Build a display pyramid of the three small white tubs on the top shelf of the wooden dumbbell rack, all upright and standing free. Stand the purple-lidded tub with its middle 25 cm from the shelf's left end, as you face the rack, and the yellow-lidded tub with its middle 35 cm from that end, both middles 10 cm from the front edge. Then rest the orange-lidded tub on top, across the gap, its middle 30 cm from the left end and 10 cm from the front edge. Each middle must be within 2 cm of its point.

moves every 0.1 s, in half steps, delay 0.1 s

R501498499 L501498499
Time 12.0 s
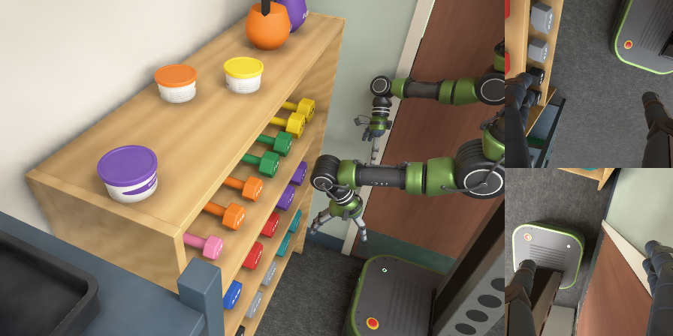C541 R614717530497600500510500600126t500425646i512574647m488574647e680629498 L567717430500600501598500479126t500575645i512426647m488426647e624629403

L496494496503496503500
L487486494505490507500
L474474490508480512500
L462462485511472518500
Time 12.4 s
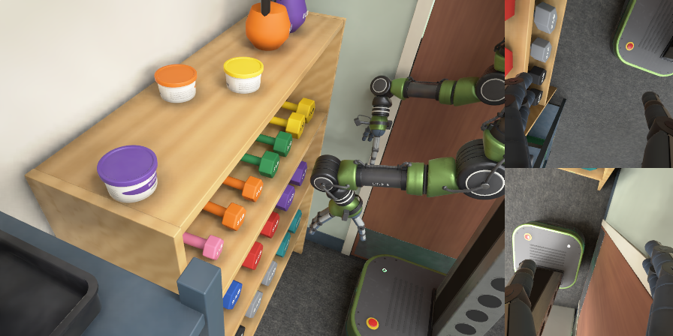C541 R614717530497600500510500600126t500425646i512574647m488574647e680629498 L565716429498600502598503482126t500575645i512426647m488426647e624629402

L455452481512466519500
L449444479514462520500
L448436477514460520500
L446432476514460520500
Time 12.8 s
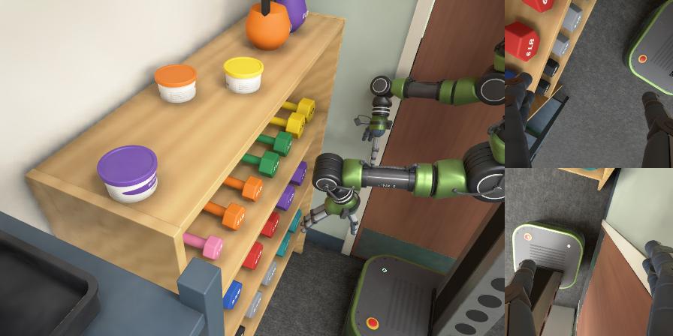C541 R614717530497600500510500600126t500425646i512574647m488574647e680629498 L557708426486599508599514502126t500575645i512426647m488426647e628629401

L448428475515460519500
L449424473515458519500
L452420470517458517500
L453418469515458516500
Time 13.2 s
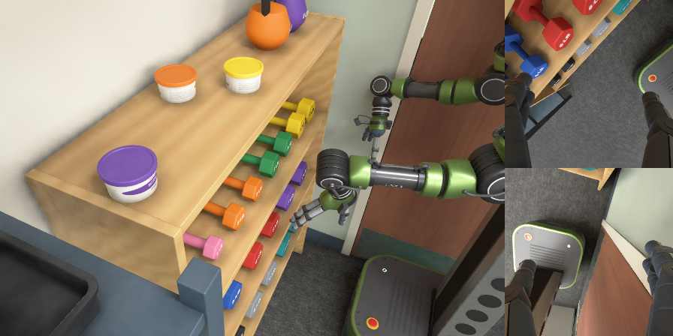C541 R614717530497600500510500600126t500425646i512574647m488574647e680629498 L547694422471595512592525531126t500575645i512426647m488426647e632629400

L456414466516458515500
L458412465516458515500
L461410463516458515500
L464408460516458515500
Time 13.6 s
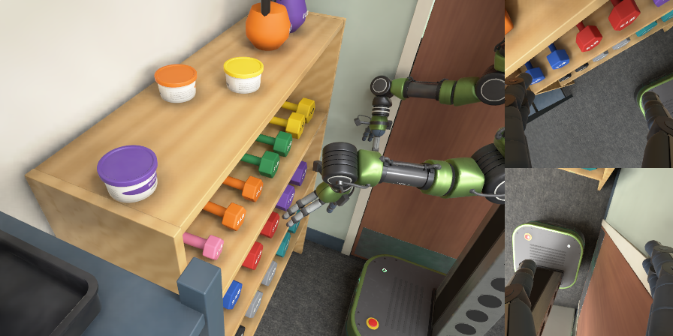C541 R614717530497600500510500600126t500425646i512574647m488574647e680629498 L539679416460591512579528555126t500575645i512426647m488426647e633629400

L466406457518458513500
L468404455518456513500
L470400452518456510500
L472398451518458510500
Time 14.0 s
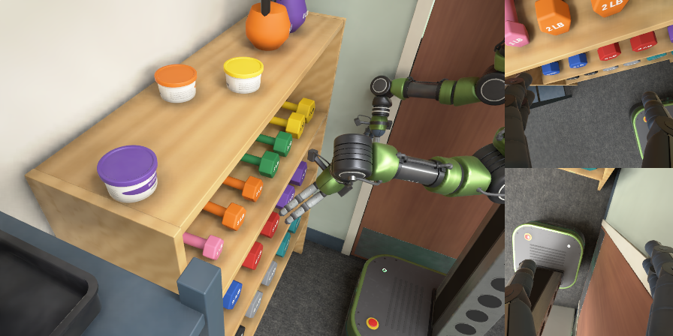C541 R614717530497600500510500600126t500425646i512574647m488574647e680629498 L533665409452587510563526573126t500575645i512426647m488426647e633629400

L470396449520458510500
L472394448520458510500
L470390446522458509500
L473386443522458509500
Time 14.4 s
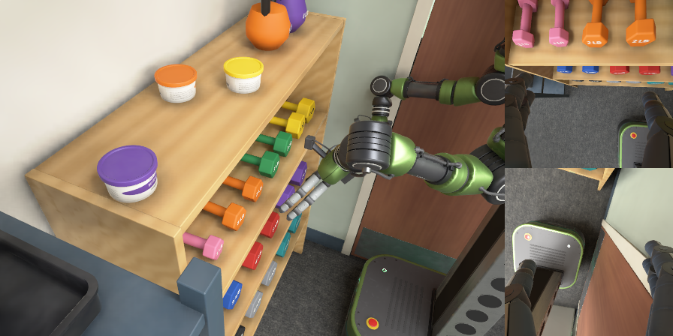C541 R614717530497600500510500600126t500425646i512574647m488574647e680629498 L528647401445583507541520589126t500575645i512426647m488426647e630629399

L471384442523460507500
L471382439524460506500
L468380439524462503500
L468380437523462502500
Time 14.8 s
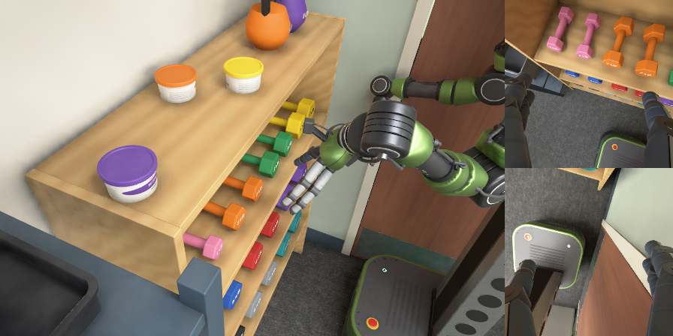C541 R614717530497600500510500600126t500425646i512574647m488574647e680629498 L522625389440580505515506599126t500575645i512426647m488426647e618628395

L464382435524462500500
L461384436524462497500
L450388436522462496500
L441392437521460492500
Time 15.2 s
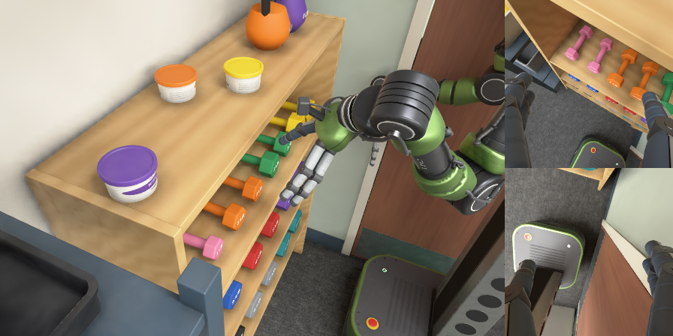C541 R614717530497600500510500600126t500425646i512574647m488574647e680629498 L516608380440580503496493600126t500575645i512426647m488426647e607625388

R501500501 L424404440519460490500
L409414446516458488500
L393430455513460488500
L383442465509460487500
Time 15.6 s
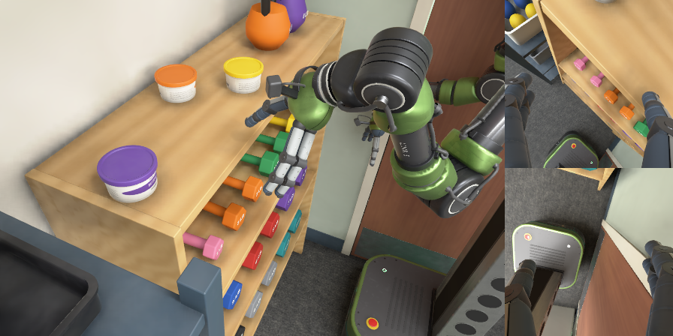C541 R614717530497600500510500600126t500425646i512574647m488574647e680629498 L500591368447585498469483593126t500575645i512426647m488426647e584613377

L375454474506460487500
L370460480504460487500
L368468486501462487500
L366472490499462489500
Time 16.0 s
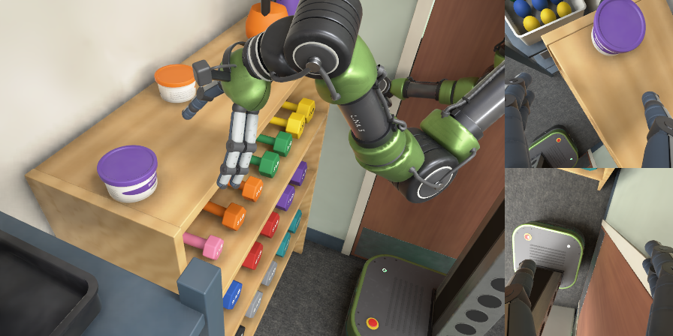C541 R614717530498600500510500600126t500425646i512574647m488574647e680629498 L481585364455589491449483584126t500575645i512426647m488426647e571603375

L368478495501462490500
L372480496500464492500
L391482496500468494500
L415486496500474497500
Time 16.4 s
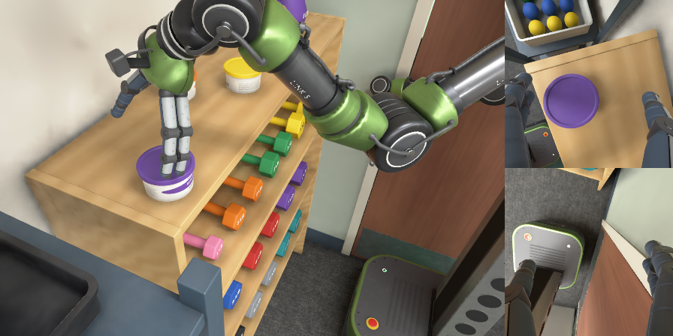C541 R614717530498600500510500600126t500425646i512574647m488574647e680629498 L458581362465592483431486571126t500575645i512426647m488426647e556588377

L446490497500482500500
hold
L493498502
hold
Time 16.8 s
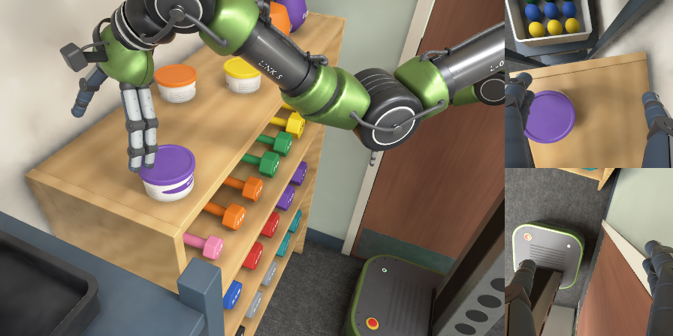C541 R614717530498600500510500600126t500425646i512574647m488574647e680629498 L448579362468592480424487564126t500575645i512426647m488426647e550578379

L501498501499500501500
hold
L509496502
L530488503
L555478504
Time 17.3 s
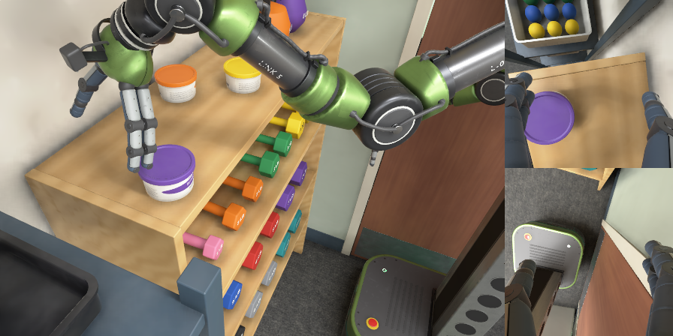C541 R614717530498600500510500600126t500425646i512574647m488574647e680629498 L448579362467592480424487564126t500575645i512426647m488426647e550578379

L578472506500498500500
L588480506500498497500
L580510507
L560548505500498497500
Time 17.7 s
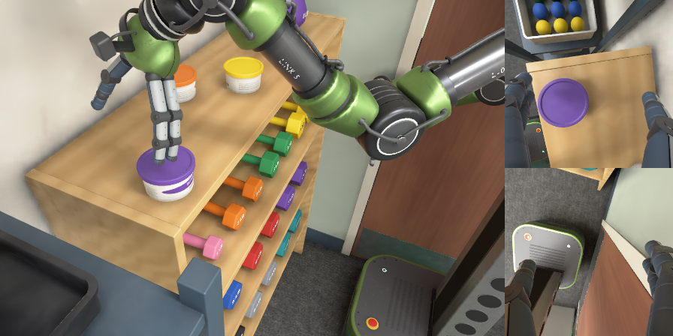C541 R614717530497600500510500600126t500425646i512574647m488574647e680629498 L459576362467592479424487563126t500575645i512426647m488426647e553584379

L534580504
L517590502
L507584501
L504568501
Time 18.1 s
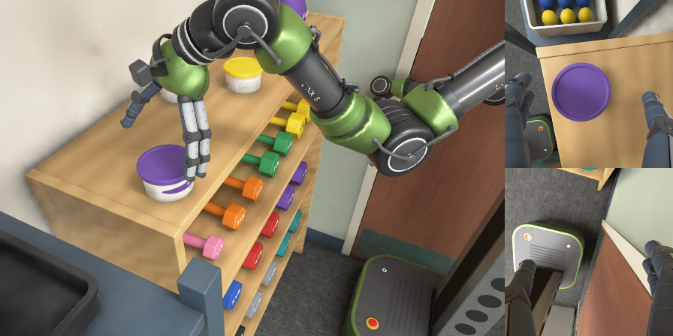C541 R614717530497600500510500600126t500425646i512574647m488574647e680629498 L466587363468592479423488563126t500575645i512426647m488426647e560594380

L504540501
L504518501
hold
hold
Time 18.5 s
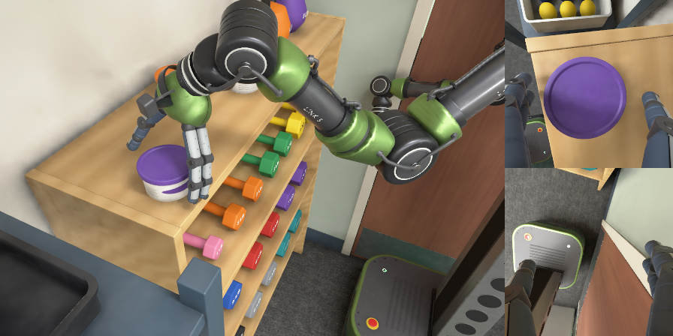C541 R614717530497600500510500600126t500425646i512574647m488574647e680629498 L466596363468592479423488563126t500575645i512426647m488426647e564598381

hold
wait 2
L506494503
hold
L506494503
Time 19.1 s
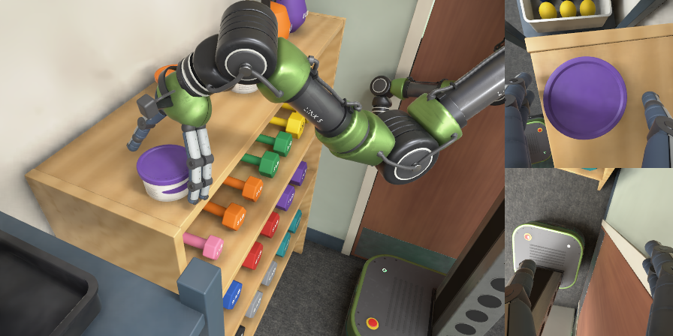C541 R614717530498600500510500600126t500425646i512574647m488574647e680629498 L466596363468592479423488563126t500575645i512426647m488426647e564598381

hold
hold
L506500503t500492500i500509500m500509500
L506502503t500488500i500512500m500512500
Lt500489500i500511500m500511500
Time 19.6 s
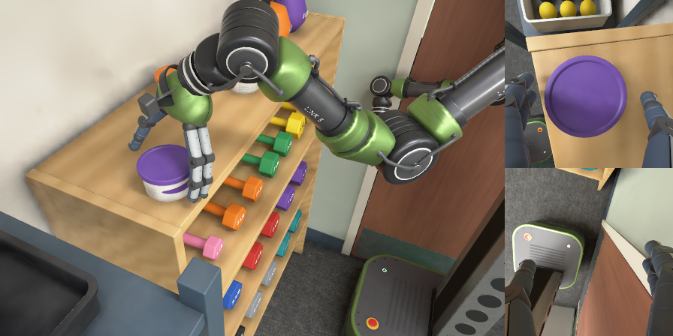C541 R614717530498600500510500600126t500425646i512574647m488574647e680629498 L467596363468592479423488563117t500568646i512434647m488434647e564599381

L506500503t500489500i500511500m500511500
Lt500489500i500511500m500511500
L504498501t500489500i500511500m500511500
Lt500489500i500511500m500511500
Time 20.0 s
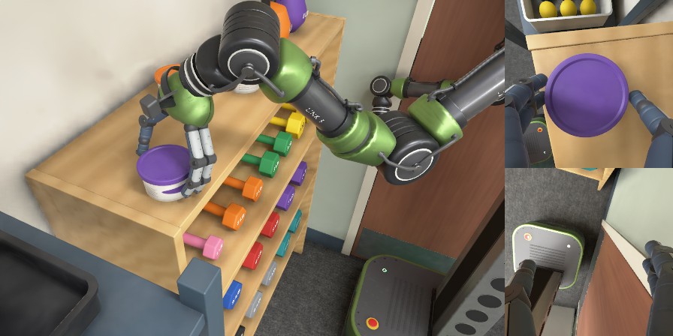C541 R614717530497600500510500600126t500425646i512574647m488574647e680629498 L467596363468592479423488563093t500556646i512446647m488446647e565599381

Lt500489500i500511500m500511500
Lt500499500i500501500m500501500
Lt500497500i500501500m500502500
Lt500494500i500504500m500504500
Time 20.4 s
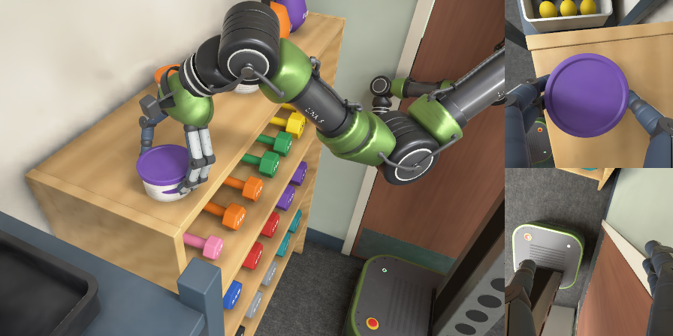C541 R614717530498600500510500600126t500425646i512574647m488574647e680629498 L467596363468592479423488563081t500550646i512452647m488452647e564599381

L503494503t500492500i500505500m500505500
L506478508t500491500i500508500m500508500
L508462521i500509500m500509500
L515454549
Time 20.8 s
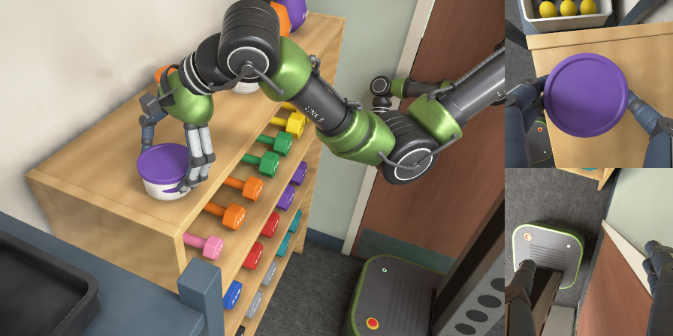C541 R614717530498600500510500600126t500425646i512574647m488574647e680629498 L467594364468592479423488563077t500547646i512453647m488453647e564598382

L523460579500494500500
L529472606500488500500
L532484620500482500500
L532494623500480500500
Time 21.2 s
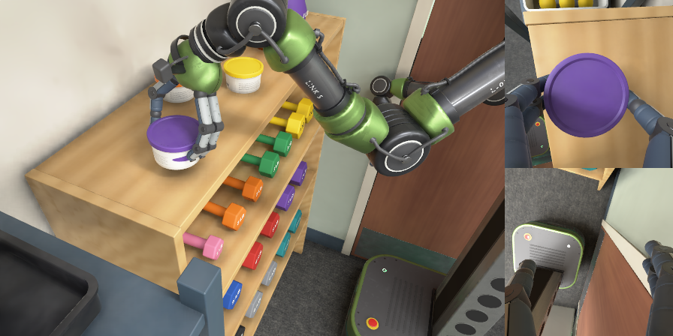C541 R614717530498600500510500600126t500425646i512574647m488574647e680629498 L471589379470593477420488558077t500547646i512453647m488453647e563600390

L531500622500480500500
L529504615500484500500
L528510603500488500500
L524516578
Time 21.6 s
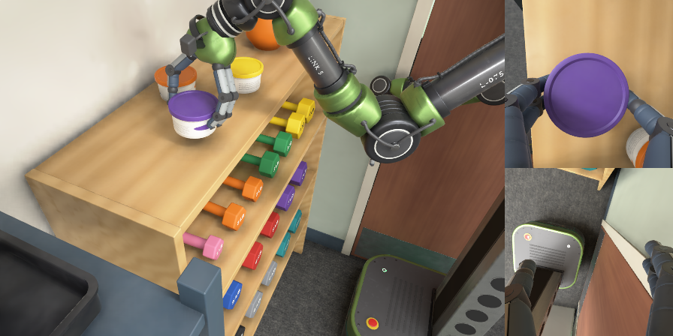C541 R614717530498600500510500600126t500425646i512574647m488574647e680629498 L475590397472592474415488551077t500547646i512453647m488453647e565602399

L517520553
L509516526
L505508510
hold
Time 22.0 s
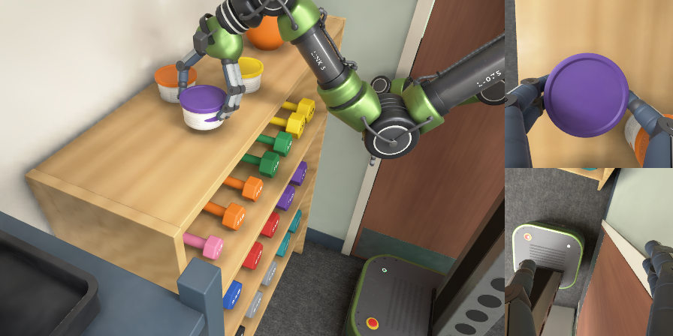C541 R614717530497600500510500600126t500425646i512574647m488574647e680629498 L477593406472592474414488549077t500547646i512453647m488453647e568605406

hold
hold
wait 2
L503500500
L503504500
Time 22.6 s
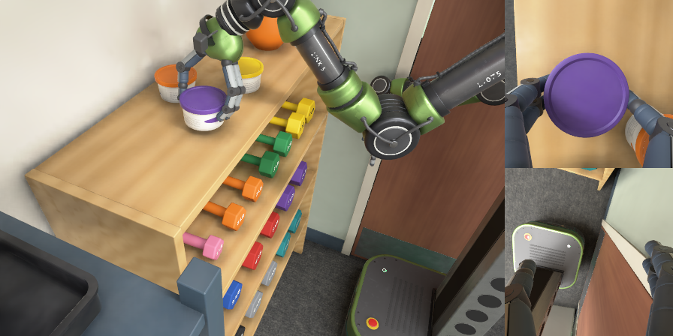C541 R614717530497600500510500600126t500425646i512574647m488574647e680629498 L477593406472593474414488549077t500547646i512453647m488453647e568605406

L503508500
L503512500
L503512500
L503508500
